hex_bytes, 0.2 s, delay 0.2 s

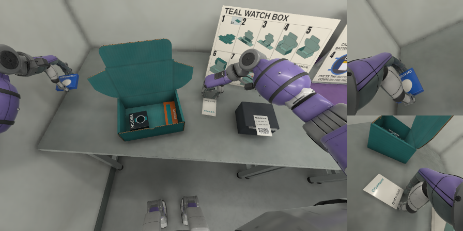R 165 524 402, 2 100 0, -98 2 18, 14, tips 15 26 124, 15 68 125, 6 43 75, -10 40 66. L -410 410 391, 8 100 4, 22 3 -97, 65, tips 15 -6 124, 24 -85 126, 6 -86 125, -10 -43 56. Base. Head -6 60. Camera 1389, 0 87 50, 100 0 0

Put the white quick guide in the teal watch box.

89A7FF8047F17F07E9D9280080080080D8027FE80080080080080080080080080080080080079E800800800800800800800800800800800800800800800800800
